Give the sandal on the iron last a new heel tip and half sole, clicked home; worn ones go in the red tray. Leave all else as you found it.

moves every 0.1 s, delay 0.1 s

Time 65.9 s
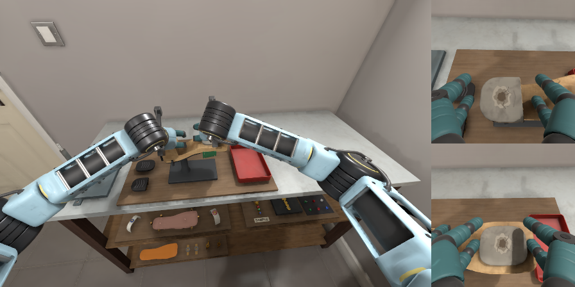C540 R498585366492568573599500511052t519465631i519533631m481543631r481456631e573570307 L461592362493569572599498511090t519553631i519447631m481447631r481552632e406577281

Rt500521494i500464487m500456488r500545488
Rt500529490i500456479m500445479r500555479
Rt500519493i500471485m500447480r500553480
Rt500484505i500527509m500488500r500513500
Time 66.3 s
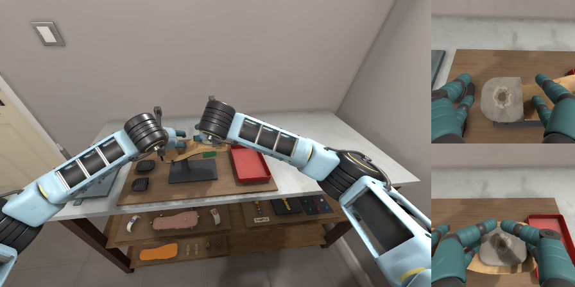C540 R498585366493568573599499511000t519488624i519498618m481541631r481458631e573570307 L461592362494570572599498511090t519553631i519447631m481447631r481553631e406577281

Rm500486500r500515500
Rm500483499r500517499
Rm500480499r500520498
Rm500478498r500522498 Lr500502499
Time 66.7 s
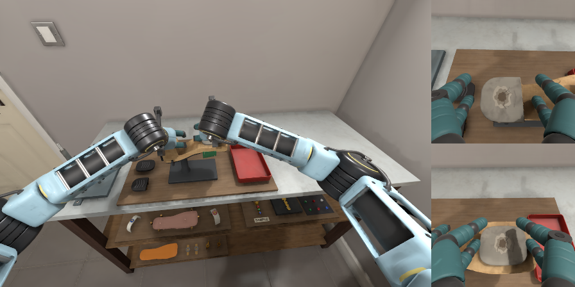C540 R498585366492568572599500511045t519469631i519530631m481542631r481457632e573570307 L461592362493570572599498511090t519553631i519447631m481447631r481553631e406577281

Rm500476498r500524497
Rm500474497r500526496
R501499500m500472497r500528496
R501497500m500470496r500530495 Lr500502500
R501494500m500469495r500532494
R501489500m500467494r500534493
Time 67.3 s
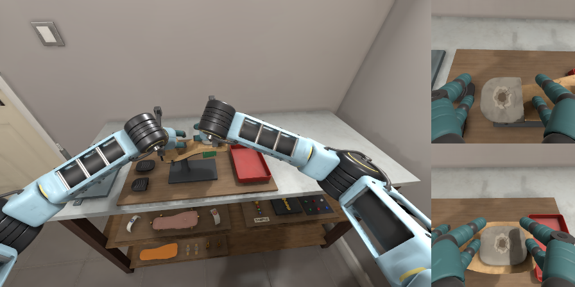C540 R498585366493569572599500511046t519469631i519531631m481542632r481458632e573570307 L461592362493570571599498511090t519553631i519447631m481447631r481553631e406577280

R500483499m500465493r500536492
R500480498m500463492r500538491 Lr500502501
R500479499m500462491r500540490
R501484500m500460490r500541489
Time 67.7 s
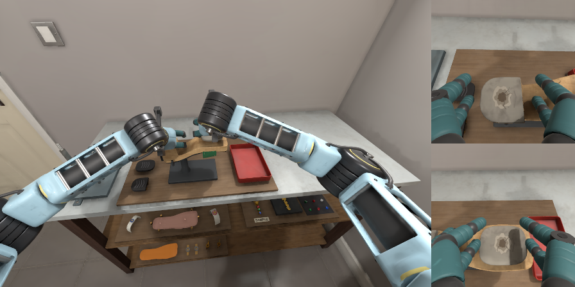C540 R498578366492568572599500511046t519469631i519531631m481542632r481458631e572567307 L461592362493570572599498511090t519553631i519447631m481447631r481553631e406577280

Rm500458489r500543488
Rm500457488r500545487
Rm500455487r500546486 Lr500503500
Rm500454485r500548485
Rm500453485r500549485
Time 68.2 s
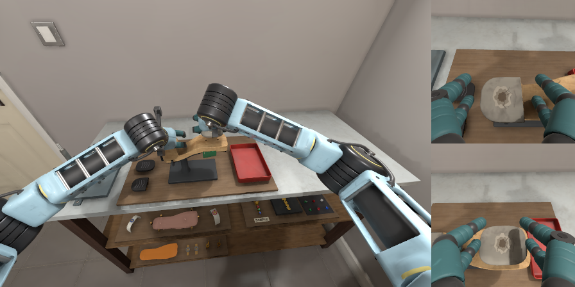C540 R498577366492568572599500511046t519469631i519531631m481541632r481458632e572566308 L461592362493570572599498511090t519553631i519447631m481447631r481553631e406577280

Rm500452484r500549484
Rm500451484 Lr500503499
hold
R501500500
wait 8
Lr500503500
hold
R506499502500498500500 L501501499t500488500i500512500m500512500r500488500
R514499507500495500500 L501496499
R525499513500491500500 L500491499t500496500i500501500m500501500r500498500
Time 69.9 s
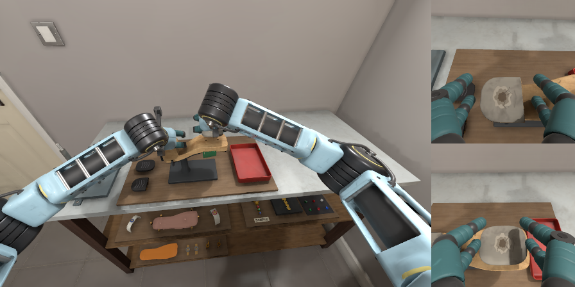C540 R501577368490569572599500514046t519469631i519531631m481541632r481458632e574566307 L461592362493570571599499511071t519543631i519456631m481456631r481545631e406577280

R536498518500486500500 L500485499500501501500t500491500i500515500m500515500r500484500
R545498523500483500500 L499484498500501501500t500478497i500534494m500534494r500465494
R552499527500480501500 L499484498t500498500i500503500m500503500r500496500
R555504530500479501500 L499487499i500492500r500507500
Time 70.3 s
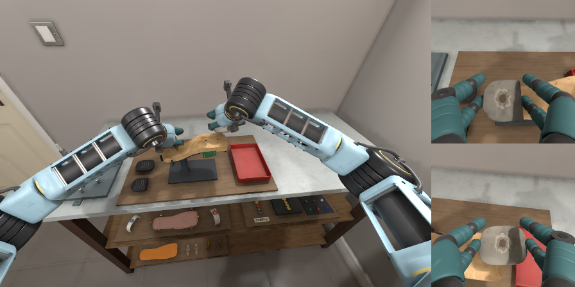C540 R512577374478569569595500530046t519469631i519531631m481541632r481458632e587567303 L460587362493570571599500510038t519530630i519475630m481466631r481534631e406575281

R556512530500478501500 Lm500492500r500508500
R551524527501480500500 Lt500504500m500496500r500505500
R542539522501484500500 Lr500502500
R530551516501489500500
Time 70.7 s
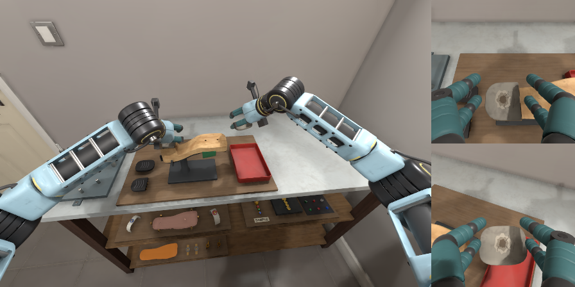C540 R530586385462569561585500553046t519469631i519531631m481541632r481458632e598570296 L460585362493570571599500510065t519540631i519460631m481459632r481541631e405574281

R518559509 Lr500499500
R509563503501497500500
R503563500
R501558499
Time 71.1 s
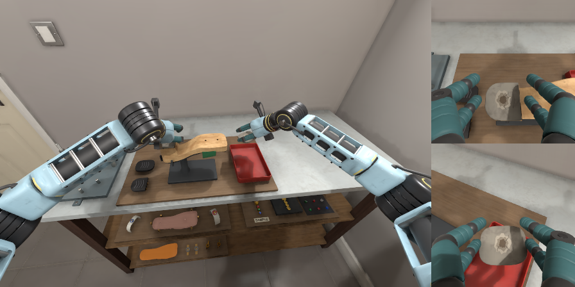C540 R533604387459569560583500556046t519469631i519531631m481541632r481458632e601577292 L460585362493570571599500510065t519541631i519460631m481459632r481541631e405574281

R500550498500500500500
R500540498
R500530498
R500520498
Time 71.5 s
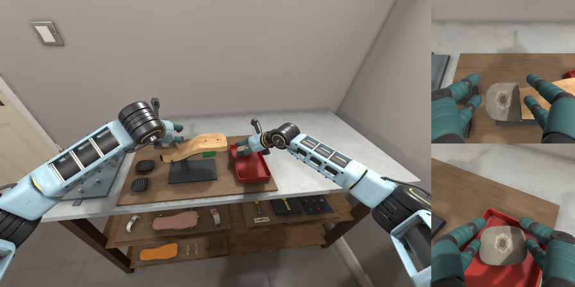C540 R533619387459569560583500556046t519469631i519531631m481541632r481458632e600582290 L460585362493570571599500510065t519541631i519460631m481459632r481540631e406574281

hold
hold
hold
hold
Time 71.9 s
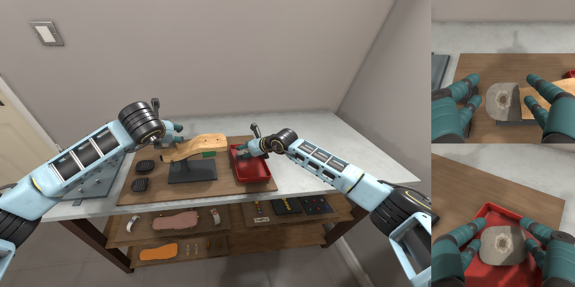C540 R533622386459569560583500556046t519469631i519531631m481541632r481458632e600583290 L460586362493570571599500510065t519541631i519460631m481459632r481540631e406574281

hold
hold
R499499499
R498498498
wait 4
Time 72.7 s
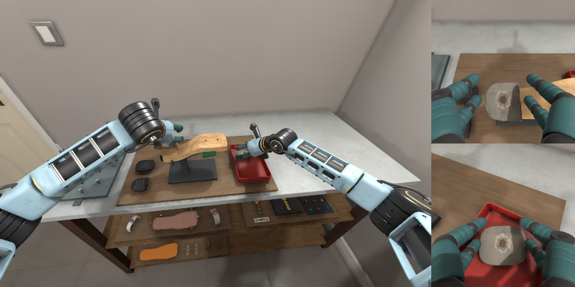C540 R533622386459569560583500556046t519469631i519531631m481541632r481458632e599583290 L460586362493570571599500510065t519541631i519460631m481459632r481540631e406574281

Rt500491500i500509500m500473496r500527496
Rt500484500i500516500m500509500r500491500
Rm500513499r500487499
Rm500514499r500486499
Rm500507499r500493499
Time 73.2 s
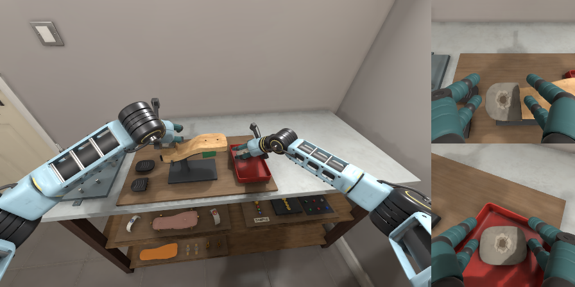C540 R533622386459569560583500556076t519454631i519545631m481552631r481448631e599583290 L460586362493570571599500510065t519541631i519460631m481459632r481540631e406574281

Rm500498500r500502500
Rm500494500r500506500
Rm500494500r500506500
hold
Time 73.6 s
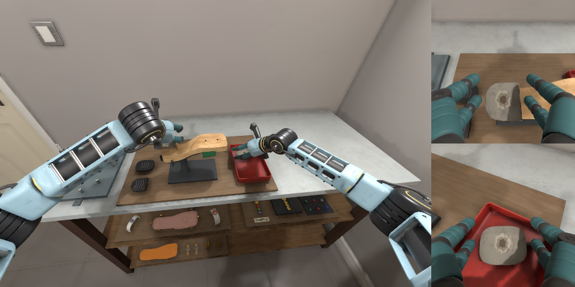C540 R533622386459569560583500556078t519453631i519547631m481548631r481452631e599583290 L460586362493570571599500510065t519541631i519460631m481459632r481540631e406574281

hold
hold
R500489499500503500500 Lt500488500i500511500m500511500r500488500
R500478499500506500500 L500499500500501500500
R500464499500511500500 Lt500488500i500512500m500511500r500488500
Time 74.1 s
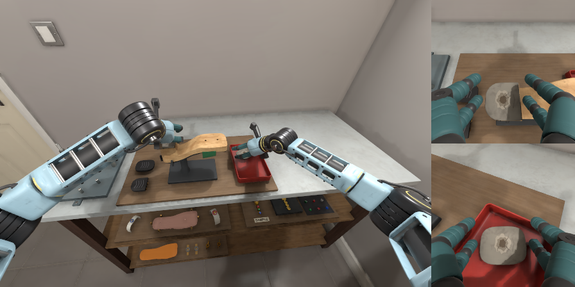C540 R533618386461569561585500553078t519453631i519547631m481548631r481452631e600582290 L460586362493570571600500510046t519530631i519468632m481466632r481533632e405574281

R500453499500514500500 Li500505500m500500499r500500499
R500443499500517500500 Lt500496499i500506499
R499437499500519500500 Lt500492498i500512497m500514497r500486497
R496433497500520500500 Lt500482493i500529489m500533490r500467490
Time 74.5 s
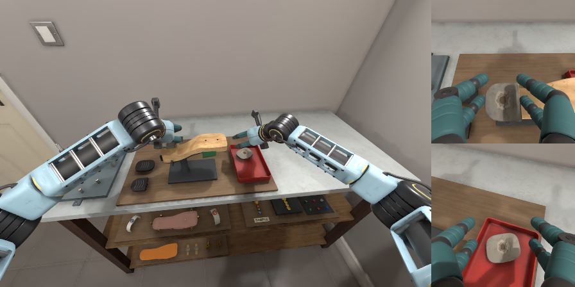C540 R533602386472569567592501538078t519453631i519547631m481547631r481452631e599577293 L460585362493570571600500509033t519524631i519475631m481466631r481533631e406574281

R492433494500521499500 Lt500472487i500541477m500548478r500453477
R480439487500519499500 Lt500479489i500532481r500453477
R469447480500517499500 Lt500516506i500479508m500509500r500493500
R456463473500512500500 Lt500518507i500476509m500511500r500492500
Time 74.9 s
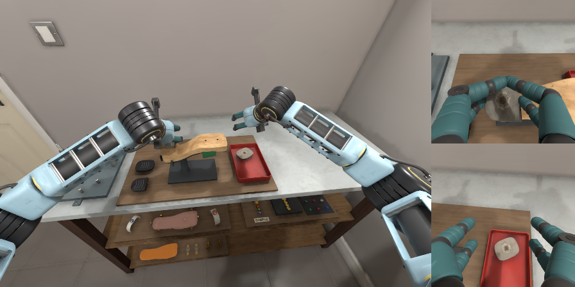C540 R529582383487569571598500517078t519453631i519547631m481547631r481452631e592570299 L460585362493570571600500509000t519510625i519497623m481467631r481531631e406574281

R448477469500507500500 Lt500516506m500513500r500490500
R444490466 Lt500506502i500489503m500515499r500488499
R444498466e461502513 Lm500516498r500486499
R450506469500501500500 Lm500517497r500485498
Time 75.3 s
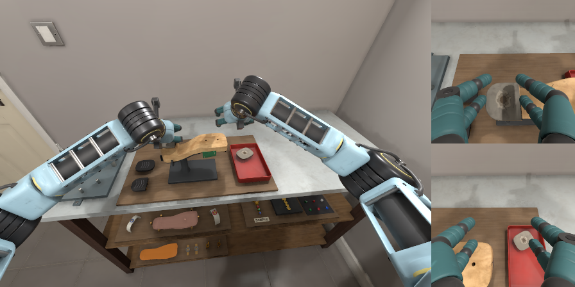C540 R512577373492569572599500511078t519453631i519547631m481547631r481452631e581568305 L460585362493570571600500509033t519525631i519476631m481467633r481533632e406574281

R459514474 Lm500519497r500483498
R473519483500500500500 Lm500520496r500482497
R487522491 Lm500521495r500480496
R496519496 Lm500522495r500479496
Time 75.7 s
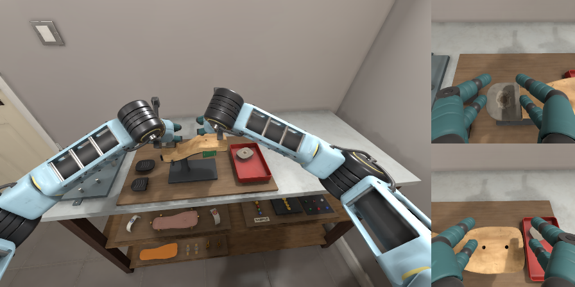C540 R501583367492569572599500511078t519453631i519547631m481547631r481452631e574571306 L460585362493570571600500509033t519525631i519476631m481468632r481533633e406574281

R500516498 Lm500523494r500478495
L501497499m500525494r500476494
R500504499 L501494499m500526493r500475493
Rr500501500 L501489499m500527492r500474492
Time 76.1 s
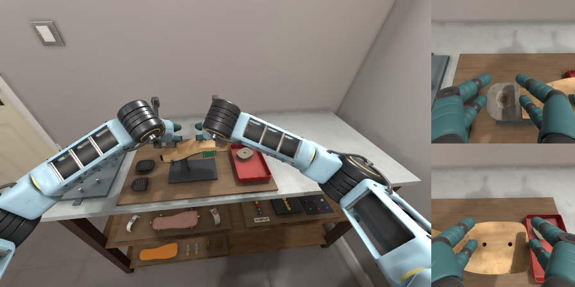C540 R501585366492569572599501511078t519453631i519547631m481547631r481452631e574572306 L460585362493570571600500509033t519525631i519476631m481468633r481532633e406573282

Rr500502501 L501484499m500528492r500473492
L500479499m500529491r500471491
Rr500503502 L500479499m500531490r500470491
Rr500504502 L500484500m500532489r500469490
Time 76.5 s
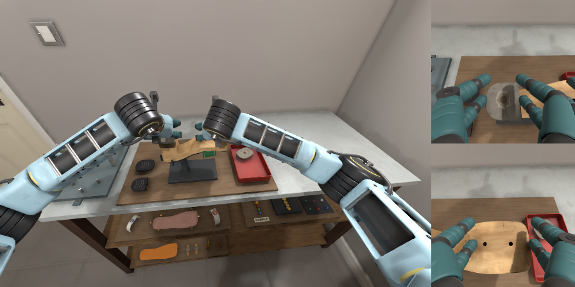C540 R500585366491569572599501511078t519453631i519547631m481547631r481452631e574573306 L460578362493570571600500509033t519525631i519476631m481468632r481532632e406571283

Rr500505501 L500491500m500533488r500468489
Lm500534488r500467489
Rr500506499 Lm500534487r500466488
Lm500535486r500464486
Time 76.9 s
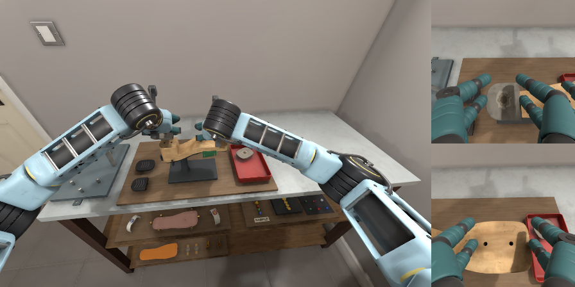C540 R500585366491569572599501511078t519453631i519547631m481547631r481453631e575573306 L460577362493570571600500509033t519525631i519476631m481468632r481532632e407570283

Rr500506498 L501499499m500536486r500463486
Rr500505499 Lm500537485r500462485
Lm500538484r500462484
Rr500505501 L502499499m500539484r500461484
Rr500505503 Lm500540484r500460484
Rr500505504 Lm500541483r500460483
Rr500506504 L501499499r500459483
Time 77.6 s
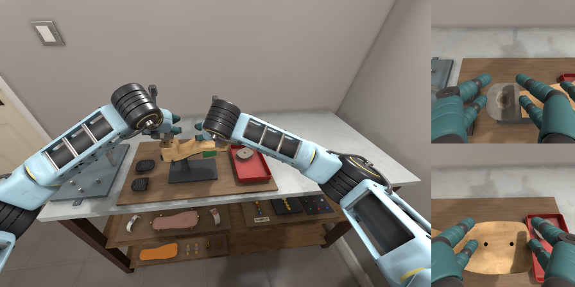C540 R500585366491569572599501511078t519453631i519547631m481547631r481453631e574573306 L461577362493570571600500509033t519525631i519476631m481468632r481532632e407570284

Rr500505503 Lm500542483r500458483
Rr500504501 Lm500543482r500457482
Rr500504499
R501498501r500499497 Lm500544481r500456481
R501489501r500495496
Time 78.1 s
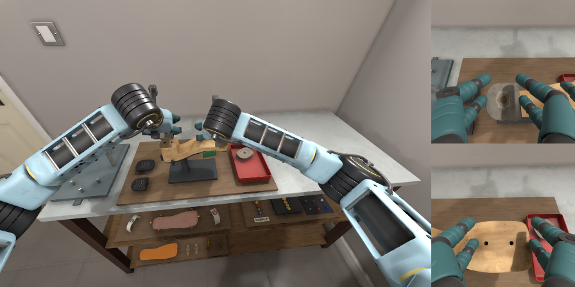C540 R500585366491569572599501511078t519453631i519547631m481547631r481453632e574572306 L461577362493570571600500509033t519525631i519476631m481468632r481532632e407570284

R506477500r500495496 L505499498500501500500
R514466499r500498498 L514498497500503500500
R529467499r500502501 L526498495500507500500
R545476501r500503502 L537498494500510500500
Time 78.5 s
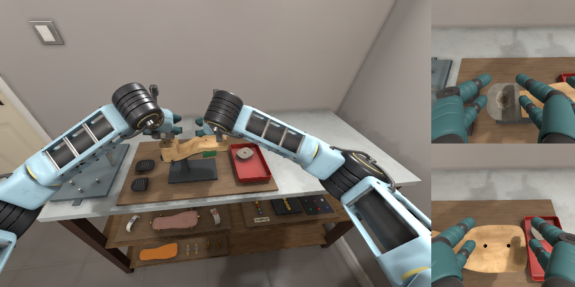C540 R504577366492569572599500511078t519453631i519547631m481547631r481450629e577568306 L464576362496570571600500506033t519525631i519476631m481468632r481532632e409569284

R557487502r500503502 L547498493500512500500
R564493502 L555498493500514500500
R565496502 L560498492500516500500
R566497501 L562498492500517500500e532500513
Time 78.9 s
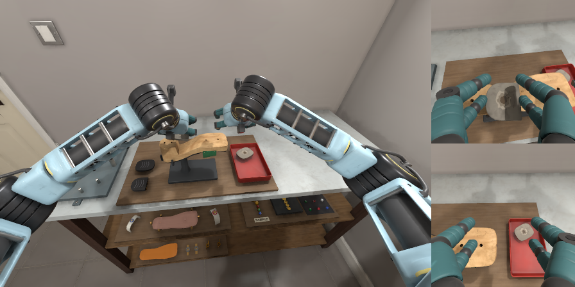C540 R521573367492569572599500511078t519453631i519547631m481547631r481452631e592568300 L479576360505570571600500493033t519525631i519476631m481468632r481532632e416569288

R565498501 L563499493500517499500e535501512
R565497501e540501469 L563500496501516499500
R565497502e538498467 L563501499501515499500
R565497502 L562503502501514500500
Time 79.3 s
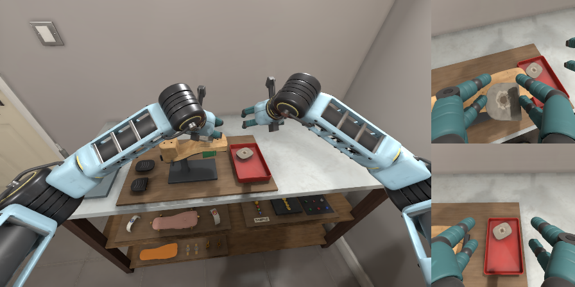C540 R542573368491569572599501511078t519453631i519547631m481547631r481453631e606568290 L500576359518570569597500475033t519525631i519476631m481468632r481532632e428568292

R565497501 L562504505500513500500
R564497501 L561506508500512499500
R561497501 L559511511501510499500
R555497501 L556518513501509499500
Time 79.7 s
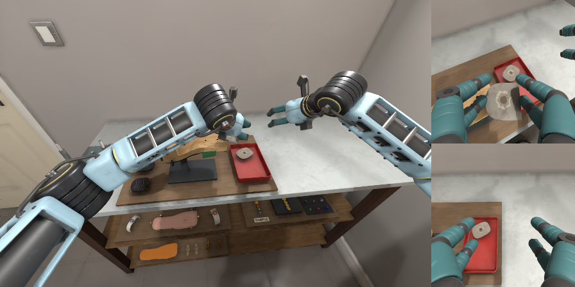C540 R566573370492569572599501511078t519453631i519547631m481547631r481453631e617565277 L523579362528571565592500460033t519525631i519476631m481468632r481532632e443566295

R546497500 L549528512501508499500
R536497500 L540540510501507499500
R525498500 L528550507501505499500
L516557504e513517495
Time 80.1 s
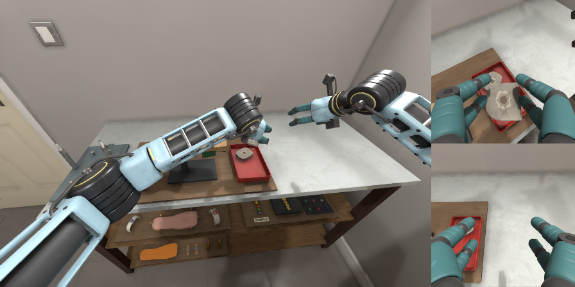C540 R579572370492569572599501511078t519453631i519547631m481547631r481453631e621562270 L537588365533571563588500453033t519525631i519476631m481468632r481532632e454568293

L507560501
L501560500
L498555499
L498547498
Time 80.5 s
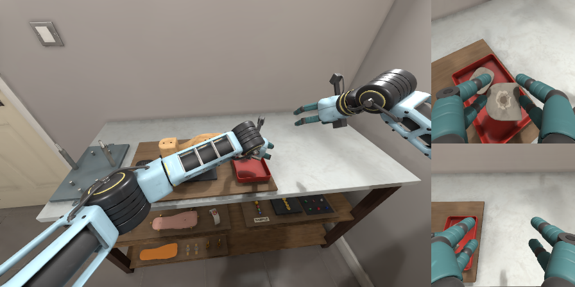C540 R581572370492569572599500511078t519453631i519547631m481547631r481453631e622562269 L540610366534570563588500452033t519525631i519476631m481468632r481532632e456574291

L498537498
L499528498
L499519498
hold
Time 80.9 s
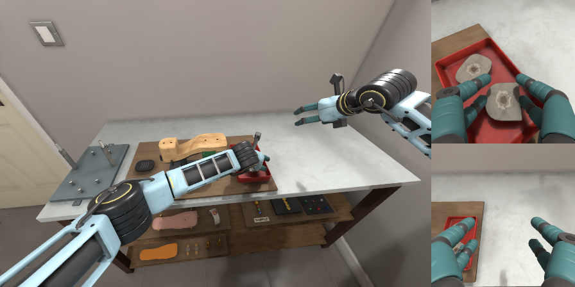C540 R581572370492569572599500511078t519453631i519547631m481547631r481453631e622562269 L540621366534570563588500452033t519525631i519476631m481468632r481532632e457579290

hold
hold
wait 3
L497499499
hold
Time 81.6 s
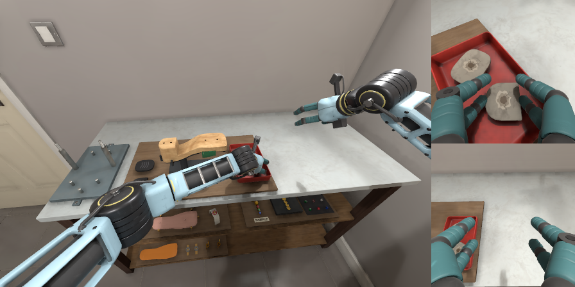C540 R581572370492569572599500511078t519453631i519547631m481547631r481453631e622562269 L540622366534570563588500452033t519525631i519476631m481468632r481532632e457579290

L497499499
hold
hold
hold
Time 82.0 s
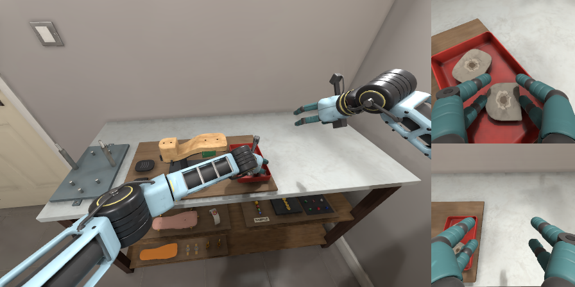C540 R581572370492569572599500511078t519453631i519547631m481547631r481453631e622562269 L540622366534570563588500452033t519525631i519476631m481468632r481532632e456579290

Lt500513500i500486501m500499500r500501500
Lm500485499r500515499
Li500488500m500482499r500518499
Lm500482498r500518498
Lm500498500r500501500
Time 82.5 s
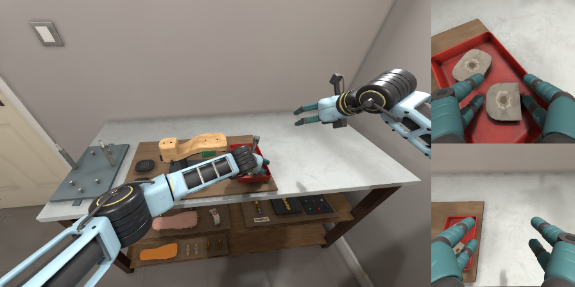C540 R581572370492569572599500511078t519453631i519547631m481547631r481453631e622562269 L540622366534570563588500452058t519537631i519463631m481455632r481545632e456579290

Lt500501500m500507500r500493500
Lm500510500r500490500
L499499499
Lm500504500
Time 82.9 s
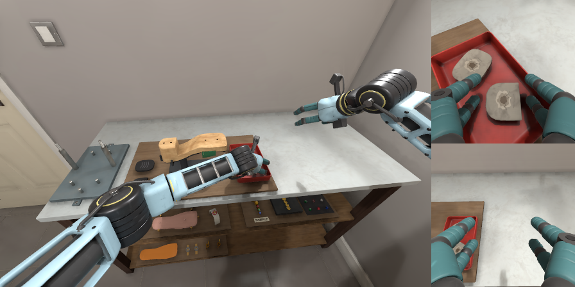C540 R581572370492569572599500511078t519453631i519547631m481547631r481453631e622562269 L540622366534570563588500452061t519538631i519461631m481460631r481540631e456579290

Lr500498500
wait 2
Rt500512500i500488500m500488500r500512500 L499490498t500511500i500489500m500489500r500511500
L499479497
Rt500512500i500488500m500489500r500512500 L499465496
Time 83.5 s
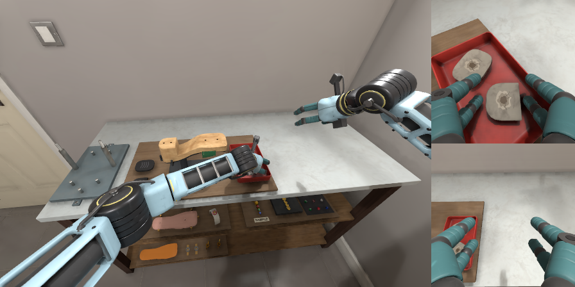C540 R581572370492569572599500511067t519459631i519542631m481542631r481458631e622562269 L539620366534570563588500452071t519544632i519457631m481457631r481543631e456578290

Rt500512500i500488500m500488500r500512500 L499454495
Rt500512500i500488500m500488500r500512500 L500444494
Rt500512500i500488500m500488500r500512500 L499438494
Rt500505500i500489500m500489500r500511500 L496435494e499474506
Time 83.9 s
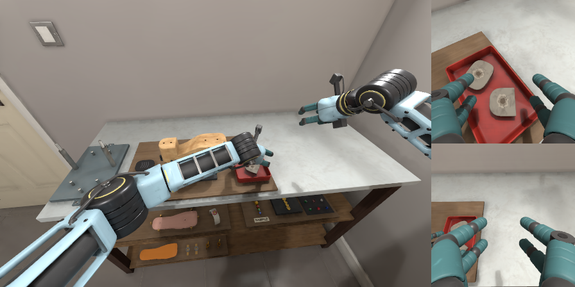C540 R581572370492569572599500511035t519476631i519526631m481527631r481473631e622562269 L540603365534570563588500452082t519549631i519451631m481451631r481550631e454571293

Rt500505500i500495500m500494500r500505500 L491435494500499500500e496475505
Rt500501500i500499500m500498500 L479440495500497500500
Rt500509498i500490497m500489497r500511497 L466448496500495500500
Rt500501500i500498500m500498500r500502500 L453462498500492500500
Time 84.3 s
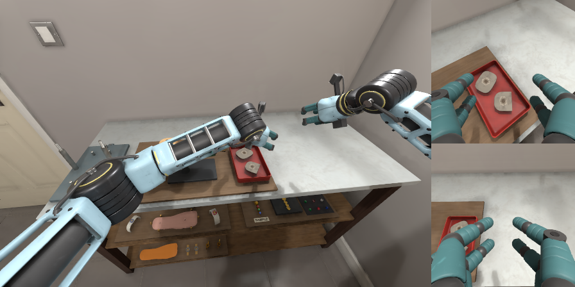C540 R581572370492569572599500511023t519481631i519520631m481520631r481480631e622562269 L534583363533570564589500454082t519549631i519451631m481451631r481550631e449564295

Rt500507498i500489497m500488497r500511497 L443475500501491500500
Rt500498501i500503501m500503501r500497501 L437487502500490500500
Ri500503501 L434494503500489500500
L433498503500489500500
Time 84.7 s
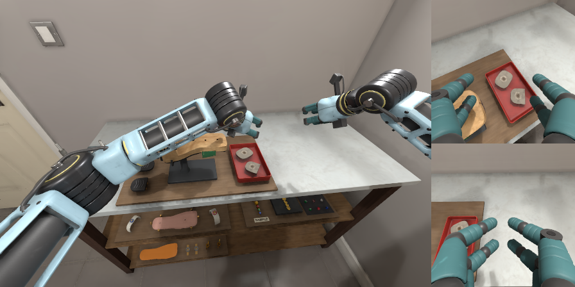C540 R581572370492569572599500511018t519483631i519517630m481516631r481484630e622562269 L515576364526569567593500464082t519549631i519451631m481451631r481550631e435563295

L432500503500489501500e457508491
Rm500501500 L432501503500489501500
L432501503500489501500
L433501503500489500500
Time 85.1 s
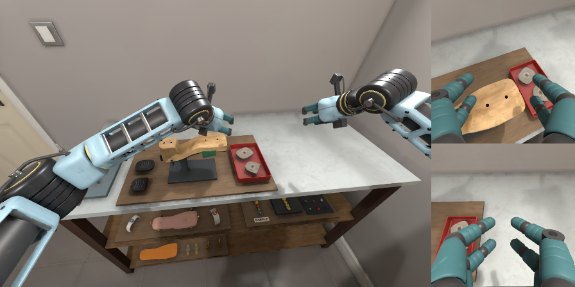C540 R582572370492569572599501511021t519481631i519519631m481519631r481481631e622562269 L493576365518569570597500475082t519549631i519451631m481451631r481550631e421565291

L433501503500489500500
L433501503500489500500
L432500503500489500500
L432500503500489500500
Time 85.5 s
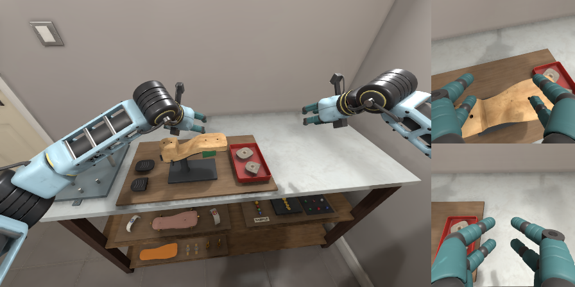C540 R582572370492569572599500511021t519481631i519519631m481519631r481481631e622562269 L474576366511569572599500486082t519549631i519451631m481451631r481550631e408566285

L433501503500489501500
L433500503500489501500
L434502503500489501500
L435508502500489500500
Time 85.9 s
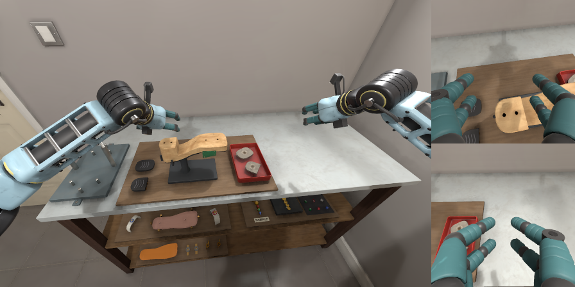C540 R582572370492569572599500511021t519481631i519519631m481519631r481481631e622562269 L452576368502569573600500498082t519549631i519451631m481451631r481550631e398566277

L439518502500490500500
L450533502500491500500
L463546501
R500499499 L478556500500496500500
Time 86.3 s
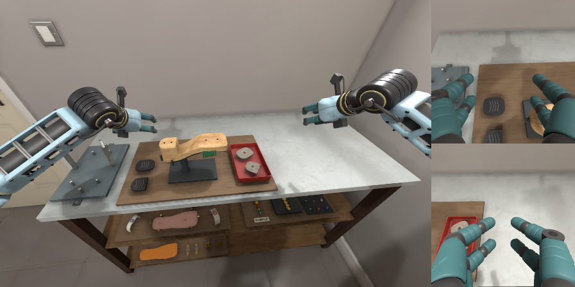C540 R582572371492569572599500511021t519481631i519519631m481519631r481481631e623562269 L433583369494569572600500509082t519549631i519451631m481451631r481550631e391569270

L489561499
L496559498
L498554498
L499543498
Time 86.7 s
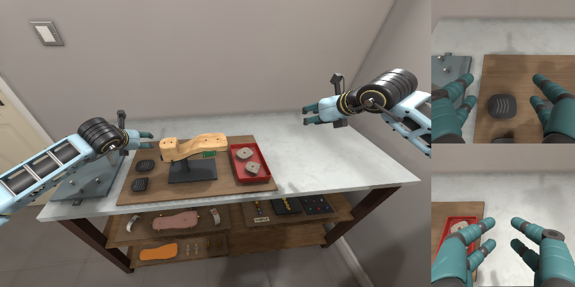C540 R582572371492569572599500511021t519481631i519519631m481519631r481481631e622562269 L429603369492569572599500511082t519549631i519451631m481451631r481550631e390575266

L500532498
L500519498
L500509499
hold
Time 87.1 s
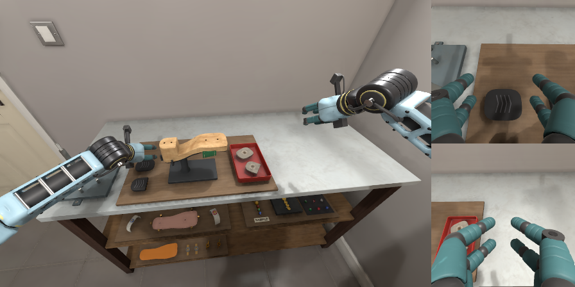C540 R582572371492569572599500511021t519481631i519519631m481519631r481481631e622562269 L429613369492569572599500511082t519549631i519451631m481451631r481550631e391578265

hold
hold
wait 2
L500505499
L500511498
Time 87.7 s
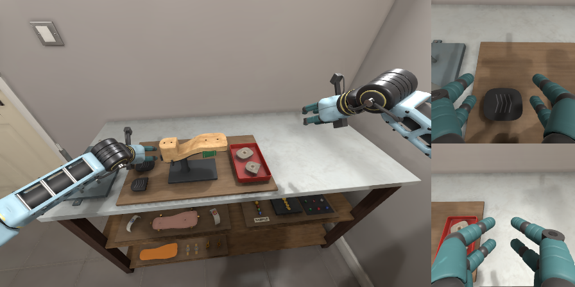C540 R582572371492569572599500511021t519481631i519519631m481519631r481481631e622562269 L429614369492569572599500511082t519549631i519451631m481451631r481550631e391578265

L500517498501500501500
L500518498
L500517499
L500514499
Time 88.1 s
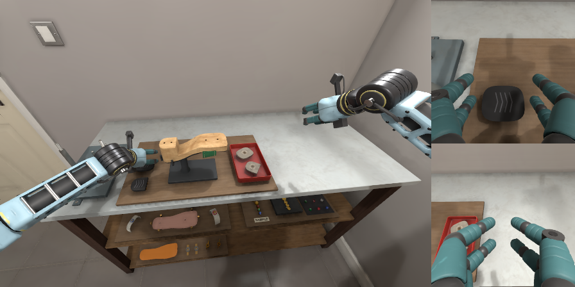C540 R582572371492569572599500511021t519481631i519519631m481519631r481481631e622562269 L429619369492568573599501511082t519549631i519451631m481451631r481550631e391581264

L500509499
hold
hold
hold
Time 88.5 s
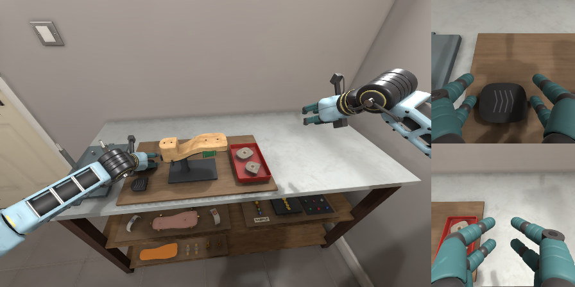C540 R582572371492569572599500511021t519481631i519519631m481519631r481481631e622562269 L429622369491568573599501511082t519549631i519451631m481451631r481550631e392581264

L500500499
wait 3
L500500499
hold
hold
Lt500489500i500512500m500511500r500488500
Lm500512500
Lt500489500i500511500m500511500r500488500
